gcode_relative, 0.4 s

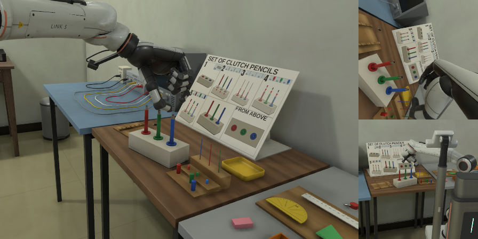R 522 269 169, 41 -43 -80, 83 55 12, 28, tips 22 29 161, 24 95 157, 9 62 105, -14 57 94, -30 56 85. Camera 249 -454 388, 34 89 -32, 94 -34 6

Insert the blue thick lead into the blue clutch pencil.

G91 G1 X29.9 Y-47.9 Z-0.5 A12.6 B8.4 C-3.4 S10.9
M100 (thumb) 2.3 12.1 -3.9
M100 (index) 1.2 -6.6 0.5
